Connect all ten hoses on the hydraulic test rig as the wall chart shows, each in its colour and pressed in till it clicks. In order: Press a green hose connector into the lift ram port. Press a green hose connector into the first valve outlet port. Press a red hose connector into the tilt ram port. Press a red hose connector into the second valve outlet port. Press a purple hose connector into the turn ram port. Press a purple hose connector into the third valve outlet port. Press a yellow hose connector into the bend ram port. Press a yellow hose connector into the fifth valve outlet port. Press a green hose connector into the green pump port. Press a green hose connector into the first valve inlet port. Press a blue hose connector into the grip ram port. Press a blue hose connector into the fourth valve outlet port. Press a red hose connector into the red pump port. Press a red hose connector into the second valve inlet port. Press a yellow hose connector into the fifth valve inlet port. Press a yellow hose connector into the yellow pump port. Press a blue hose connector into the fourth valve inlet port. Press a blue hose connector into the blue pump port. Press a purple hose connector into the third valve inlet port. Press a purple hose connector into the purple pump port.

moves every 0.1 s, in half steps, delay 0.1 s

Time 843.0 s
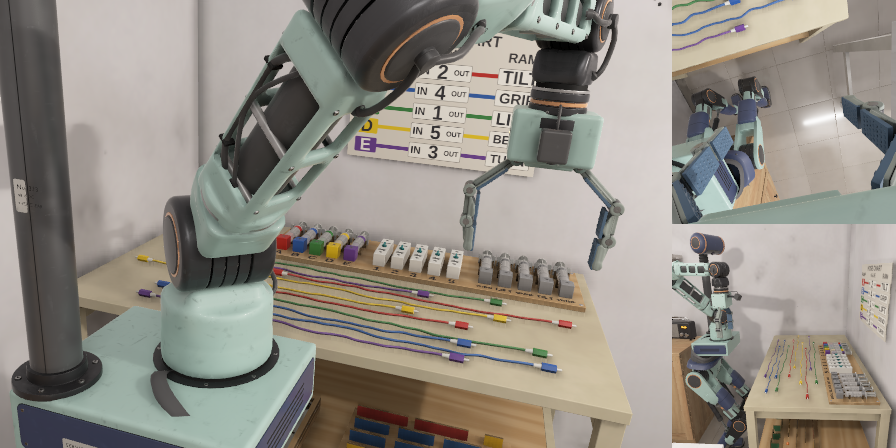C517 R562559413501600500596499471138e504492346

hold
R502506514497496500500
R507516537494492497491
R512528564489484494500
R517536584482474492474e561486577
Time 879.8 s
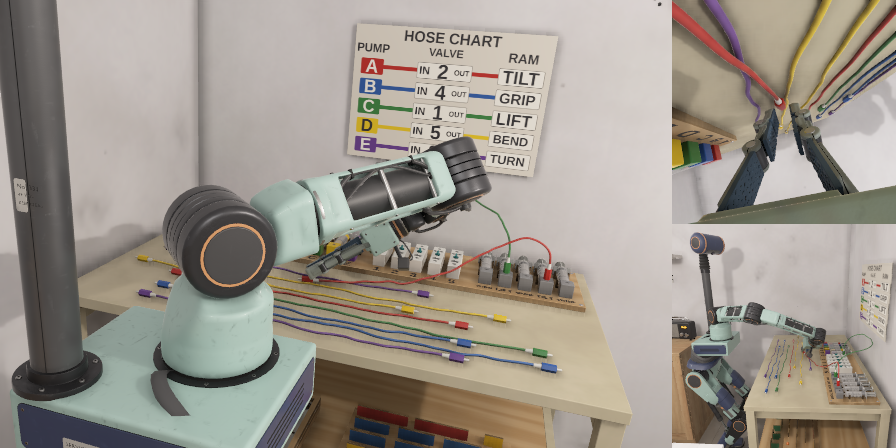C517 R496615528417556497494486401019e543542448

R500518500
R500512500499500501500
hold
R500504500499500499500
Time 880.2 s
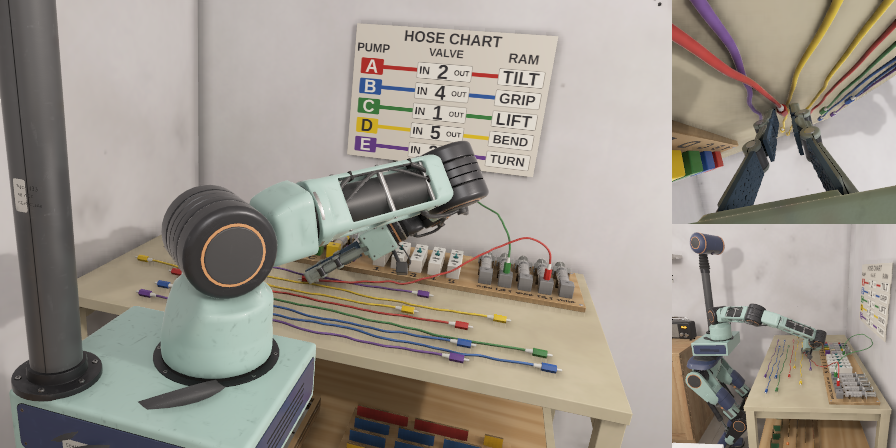C517 R495617528417556497494485401019e543544449

R500504500500500497481
hold
hold
hold
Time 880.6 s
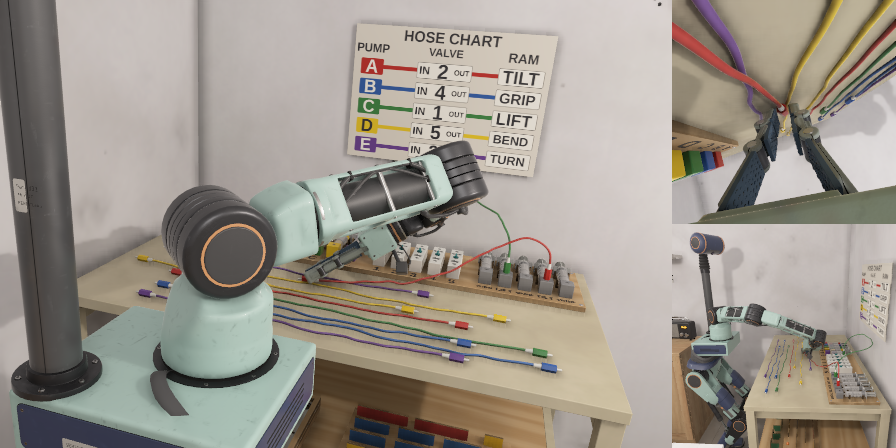C517 R495617528417556497494485401014e543544449

hold
hold
hold
hold
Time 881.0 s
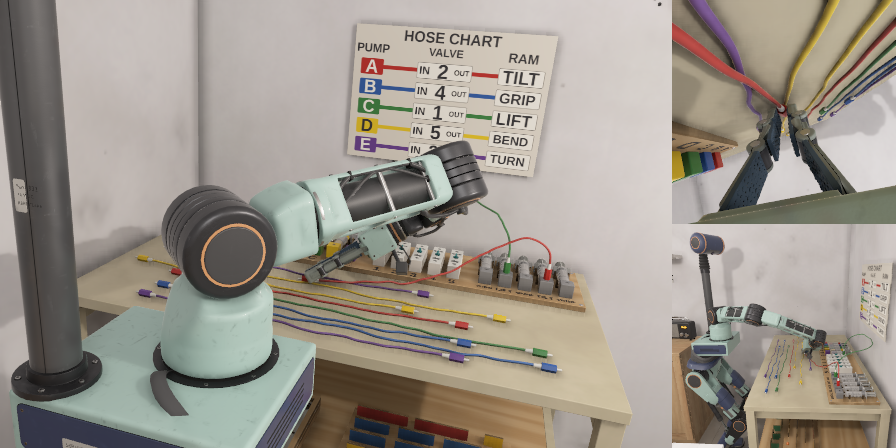C517 R495617528417556496494485401011e543544449

R506478500505496493500
R514450501511488488500
R521422508517480480500
R526414517521474476500
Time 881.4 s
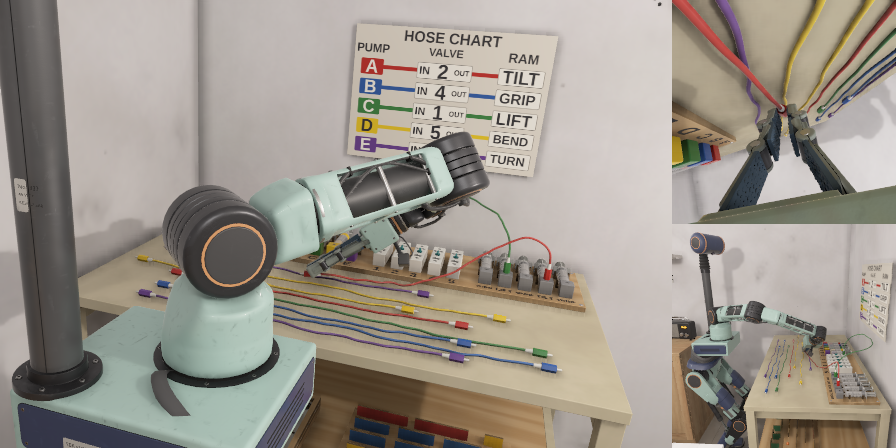C517 R497612528420560496497489401011e542539449

R530410527524470470500e461426519
R531412531527466467500e453430523
R534412534529466463500
R534414534529466463500
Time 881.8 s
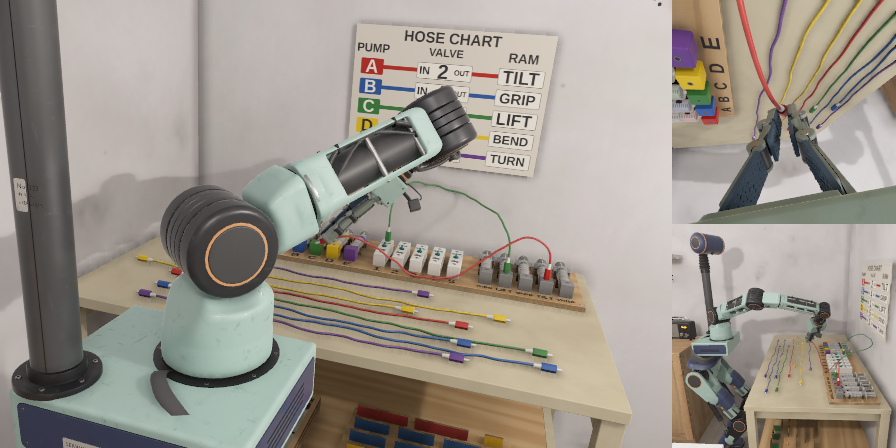C517 R503593533436577493518506402011e535524452

R535412536529466466500
R533414537529466466500
R535420536529466466500
R534424534527466465500
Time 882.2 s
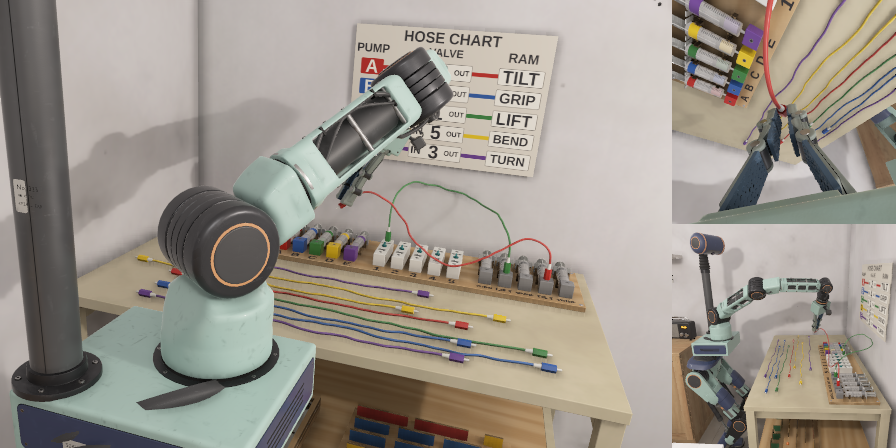C517 R511574541460592498546518413011e525512455

R535430536529466463500
R536438534530466465500
R543438539529466466500
R551440545529468466500
